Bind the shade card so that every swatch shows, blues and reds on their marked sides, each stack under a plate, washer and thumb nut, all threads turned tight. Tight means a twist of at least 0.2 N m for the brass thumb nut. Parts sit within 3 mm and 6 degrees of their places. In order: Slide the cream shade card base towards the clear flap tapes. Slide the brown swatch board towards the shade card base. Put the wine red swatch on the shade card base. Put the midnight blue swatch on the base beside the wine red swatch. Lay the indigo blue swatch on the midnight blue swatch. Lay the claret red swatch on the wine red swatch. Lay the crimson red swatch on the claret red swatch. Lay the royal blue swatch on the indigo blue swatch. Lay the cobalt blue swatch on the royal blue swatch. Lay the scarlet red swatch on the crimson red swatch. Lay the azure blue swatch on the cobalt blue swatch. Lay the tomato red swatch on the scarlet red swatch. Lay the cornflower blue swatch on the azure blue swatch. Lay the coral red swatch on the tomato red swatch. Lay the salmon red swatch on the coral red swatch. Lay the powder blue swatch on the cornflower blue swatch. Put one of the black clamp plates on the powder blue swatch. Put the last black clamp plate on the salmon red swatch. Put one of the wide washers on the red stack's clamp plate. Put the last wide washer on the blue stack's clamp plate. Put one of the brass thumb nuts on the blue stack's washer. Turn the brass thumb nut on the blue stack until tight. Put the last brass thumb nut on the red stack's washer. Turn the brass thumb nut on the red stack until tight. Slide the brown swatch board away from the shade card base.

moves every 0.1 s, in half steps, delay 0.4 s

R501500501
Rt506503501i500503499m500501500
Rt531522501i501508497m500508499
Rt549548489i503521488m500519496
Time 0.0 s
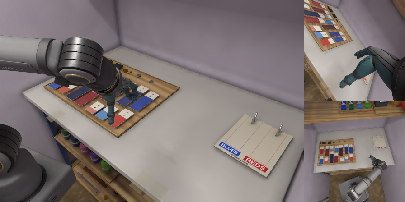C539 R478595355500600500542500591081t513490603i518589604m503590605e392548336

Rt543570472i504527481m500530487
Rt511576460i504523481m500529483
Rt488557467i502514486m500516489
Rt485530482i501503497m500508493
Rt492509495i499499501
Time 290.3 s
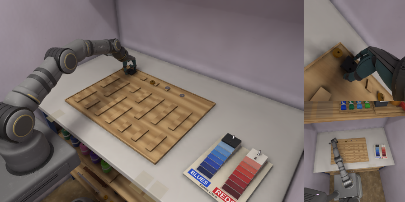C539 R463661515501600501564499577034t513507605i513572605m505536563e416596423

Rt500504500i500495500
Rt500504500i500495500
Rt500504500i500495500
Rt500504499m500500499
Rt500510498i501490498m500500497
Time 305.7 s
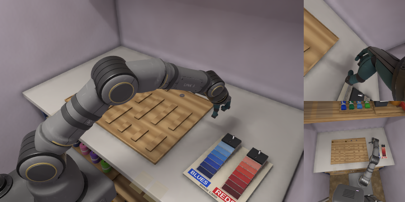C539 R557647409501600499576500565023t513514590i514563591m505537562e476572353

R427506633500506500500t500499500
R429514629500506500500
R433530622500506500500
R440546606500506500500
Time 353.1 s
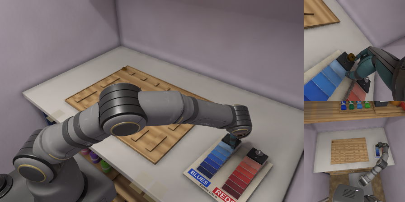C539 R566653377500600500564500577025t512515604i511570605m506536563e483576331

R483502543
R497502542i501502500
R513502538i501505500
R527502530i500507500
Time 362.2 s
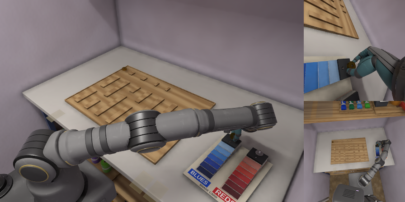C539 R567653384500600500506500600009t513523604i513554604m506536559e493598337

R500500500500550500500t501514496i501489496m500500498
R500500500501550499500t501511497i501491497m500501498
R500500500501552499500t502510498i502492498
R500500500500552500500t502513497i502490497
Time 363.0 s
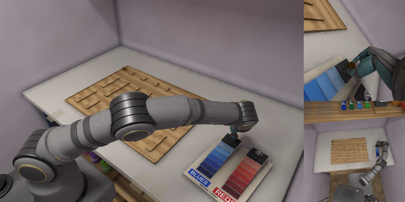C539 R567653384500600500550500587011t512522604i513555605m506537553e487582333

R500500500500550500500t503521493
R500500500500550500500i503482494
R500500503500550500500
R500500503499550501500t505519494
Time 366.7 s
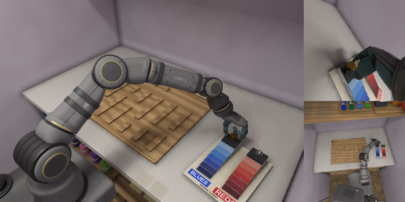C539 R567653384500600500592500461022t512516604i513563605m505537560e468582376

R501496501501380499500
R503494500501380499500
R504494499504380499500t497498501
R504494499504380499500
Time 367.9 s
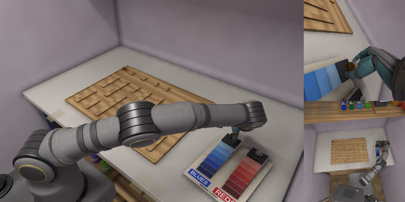C539 R567653385500600500521500598023t512515605i513563605m505537562e491591334

hold
R500500500499500501500t501505500i500495500
R497500500t501506500
Ri500495500
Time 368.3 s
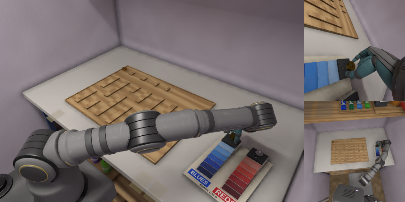C539 R567653384500600500506500600022t512515605i513563605m505537562e493598337

Rt500505500i500495500
Rt501509498i501491498m500500499
Rt502521493i503480493m500500498
Rt503528488i504473488m500500497
Rt502525490i504476490
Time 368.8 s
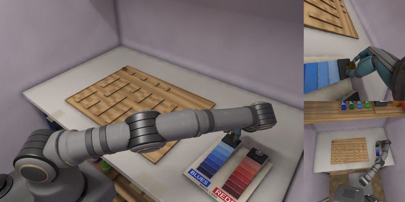C539 R566653384500600500506500600015t513520605i513559605m505537562e493598337

Rt502527489i503474489m500500497
Rt502529488i504473488
R503498500t502526490i505475490m500500497
R503498500501502499500t501523492i503478492
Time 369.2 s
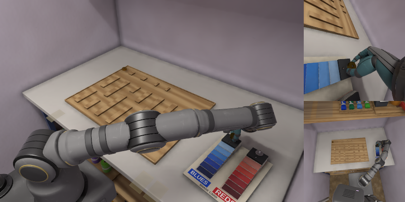C539 R566654384500600500506500600010t514523604i515555605m505537560e493598337

R503498500501514499500t501520493i503482493m500500497
R503498500500530500500t500516495i503485495
R503498500500542500500t500512497i502489497m500500498
R503498500500548500500t500510498i502491498m500501498
R500498500500550500500
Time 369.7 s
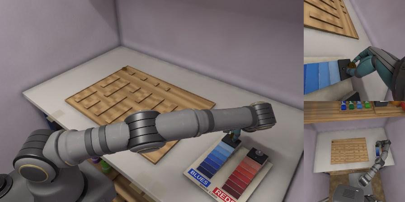C539 R566654384500600500506500600010t514523604i512555605m505537556e493598337

R500500500500550500500t501508498i501494498
R499500499500550500500t502506499i500497499
R499500499500550500500m500500502
R500500500500550500500t504508498i500495499
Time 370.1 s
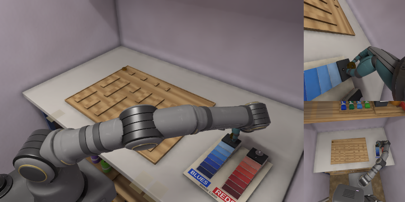C539 R567654384500600500524500597012t512522604i513555605m505537554e491590334

R500500500500550500500t504509498i500492498m500500501
R500500500500550500500t504510498i500491498m500500499
R499498501499550499500t504512497i501488497
R499498501499550499500t504514496i501486496
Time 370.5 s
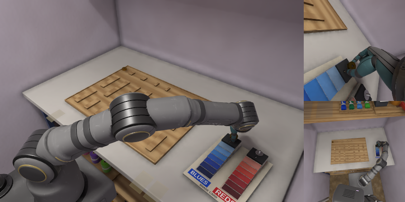C539 R567654384500600500549500587012t511522604i514556605m505538553e487582333

R500498500499550499500t504516495i502485495
R500500500500550500500t505516495
R500500500500550500500m500500499
R500500500500550500500t505515496i502486496
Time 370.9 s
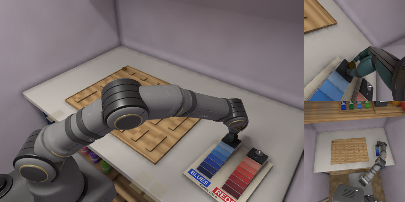C539 R566654384500600500571500571011t511523604i513556605m505538554e483576337

R500498500500550500500
R500498500500550500500
R500500500500550500500
R500500500500552500500t506513496i501487496
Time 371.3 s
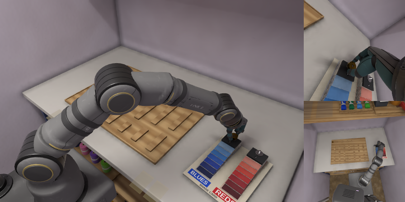C539 R566654384500600500587500549010t511523604i513555605m505538553e479572345

R500498500500550500500
R500498500499536499500i501488496
hold
Rt507513496
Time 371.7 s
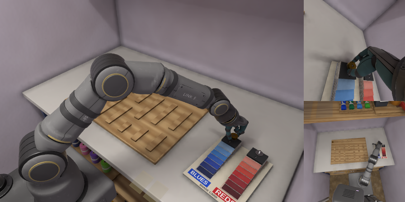C539 R566654384500600500597500525010t511523604i514556605m505538552e475571355

Rt507515496i501485496
R500498500500502500500t508518494i502483494
Rt508519494i502482494
Rt508518494i502483494
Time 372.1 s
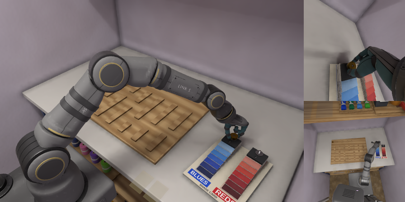C539 R567654384500600500600500504011t511523604i514556605m505538552e471573364

Rt508517495i502485495
Rt504509498i501492498
Rt499500500i501500500
Rt500499500i500501500
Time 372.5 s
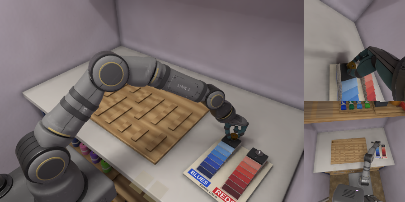C539 R567654384500600500600500503010t511523604i514555605m505538552e471573364

Rt500498500i499501500
Rt501498500i499502500
Rt501497500i500502500
Rt501494500i500506500m500499504
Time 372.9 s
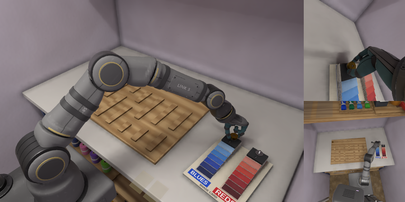C539 R567654384500600500600500502011t511523604i514556605m505538552e471573364

Rt502495500m500500505
Rm500500505
Ri499501500m500500505
R499502499499482501500m500500505
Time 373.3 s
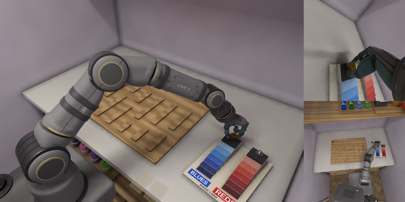C539 R566653384500600500600500502016t511520604i514559605m505537552e471573365

R499502499500450503500
R499502499500418503500
R500498500501398501500m500500501
R503496500501390499500
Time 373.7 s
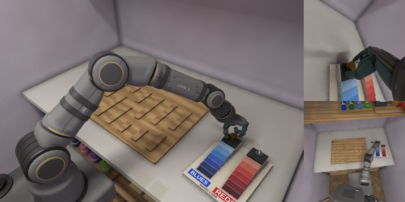C539 R566653384500600500600500502022t512516604i513563605m505537559e471573365

R503494500503388497500
R504494499503388497500t498499501
R504494499504388499500
R503494497504406499500t499499500
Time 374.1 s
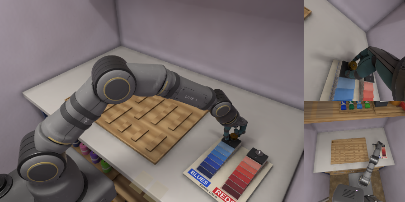C539 R566654384498600499591502541022t514516604i513563605m505537562e477571352

R503496497504438499500
Rt501500500
hold
R499500501
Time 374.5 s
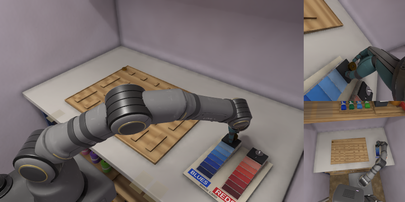C539 R566654384500600499552501586023t512515605i513563605m505537562e485579335

hold
hold
hold
Rt500504500i500497500
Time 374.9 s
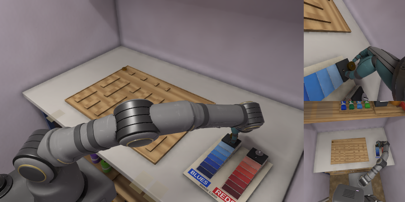C539 R567653384500600500534500594023t513515605i513563605m505537562e489586332

Rt500509500i500491500
Rt500505500i500494500
Rt500511498i501490498m500500499
R500500500t502523492i504478492m500500497
Rt504534484i506468484
R500500500500502500500t504534483i506467483m500500497
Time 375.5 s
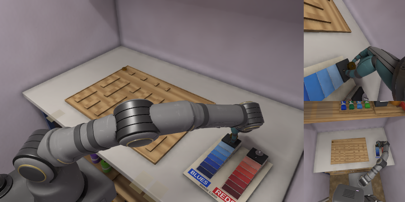C539 R566653384500600500534500594015t513520605i513559605m505537562e489586332

R499500501499514501500m500500497
R500498503499530501500t503533484
R500498503500542500500m500500497
R501498501500550500500
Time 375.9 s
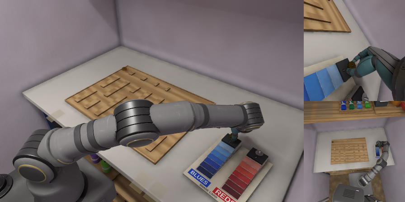C539 R567654384500600500534500594009t514524604i514555605m505537559e489586332

R500500500500552500500
R501500499500550500500t507534483m500500498
R501500499500536500500
hold
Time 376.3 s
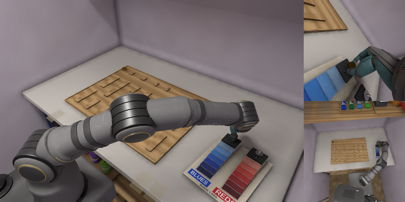C539 R566654384500600500548500588009t511524604i513555605m505537556e488583333

Rt511533483m500501498
hold
R503498497499502499500
Rt513534484
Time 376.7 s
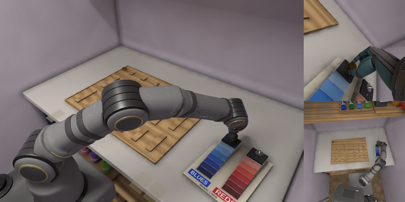C539 R566654384500600500567500574009t507524604i513554605m505537554e484577336

hold
hold
R503498497500512500500t513534483
R503498497500524500500
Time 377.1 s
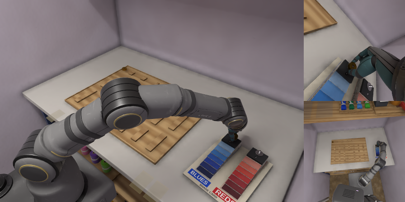C539 R566654384500600500569500572009t507524603i514554605m505538552e484576336

R501500499500534500500
R501500499500536500500
R501500499500528500500t512535482i505470484
hold
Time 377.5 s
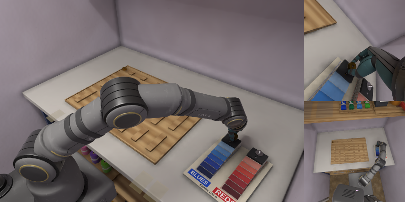C539 R566654384500600500571500571010t509524604i514554605m505538552e483576336

hold
hold
hold
R500500500500512500500t514535482i505469484
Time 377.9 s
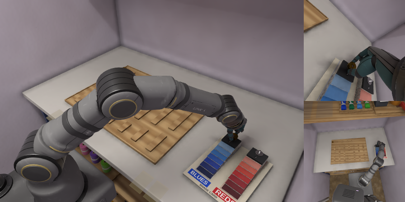C539 R566654384500600500582500558010t510524604i514554605m505538552e481573341

R500500500500524500500
R500500500499534501500
R500500500499536501500
R500498500500528500500t509535482i506470485
hold
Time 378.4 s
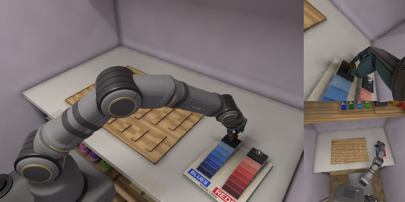C539 R566654384500600500583500556010t510524604i514554605m505538552e480573342

hold
hold
hold
R499500499499514501500
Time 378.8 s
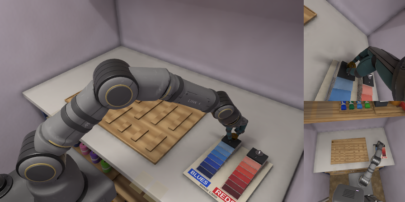C539 R567654384499600500591500541010t514524604i513554605m505538552e478571348

R499500499499526501500
R499500501500534500500
R500500500500536500500
R500498500499528499500
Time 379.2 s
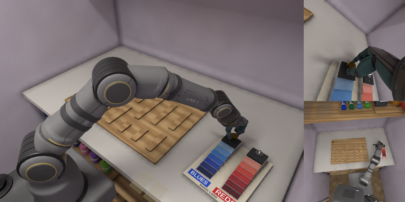C539 R567654384500600501592500538010t514524604i513554605m505538552e477571349

hold
hold
R499500499500504500500
hold
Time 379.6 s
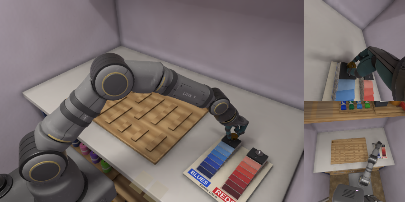C539 R567654384500600501597500523010t513524604i513554605m505538552e475571355

hold
hold
R499500499500514500500
R499500499500524500500
R499500499500536500500
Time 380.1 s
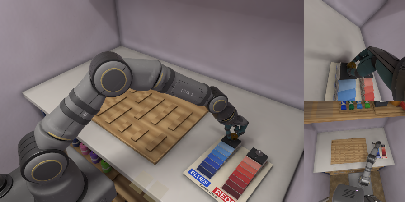C539 R567654384500600500598500518010t512524604i514554605m505538552e474571358

R499498499500538500500
R499498499500530500500t513535482
hold
hold
hold
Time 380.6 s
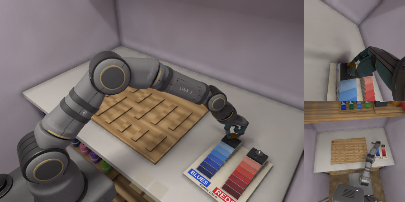C539 R567654384500600500600500510010t511524604i514555605m505538552e472572361

hold
R499500499499518501500
R499500499499530501500
R500500500500530500500
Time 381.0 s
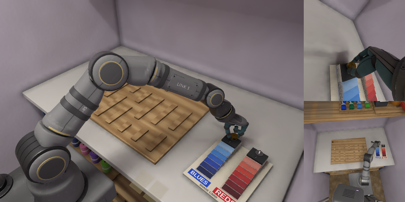C539 R567654384500600500600500498010t512524604i514555605m505538552e471574366

R500498500500522500500
hold
hold
Rt514535481
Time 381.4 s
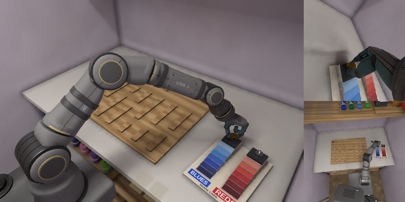C539 R567654384500600500599500490010t512524604i514555605m505538552e470575368

R499500499500502500500
hold
hold
hold
Rt509519494i502483494
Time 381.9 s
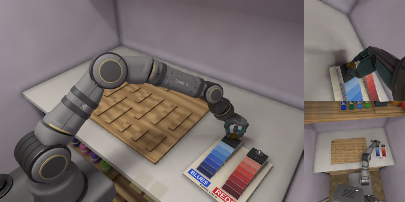C539 R567654384500600500599500484010t511524604i514555605m505538552e469576370

Rt500499500i500499500
Ri500501500
Rt500498500i499501500
Rt501498500i500501500
Rt501498500i500502500
Rt501492500i499508500m500499504
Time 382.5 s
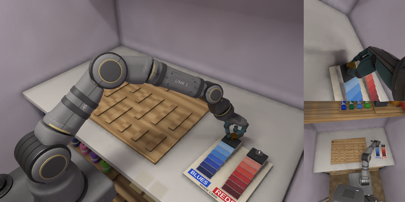C539 R566654384500600500599500484012t511523604i515556605m505538552e469576370

Rt501493500i499509499m500498506
Rt501495500i499505500m500499507
Ri499500500m500500505
R500492500m500500504
R500480500m500500503
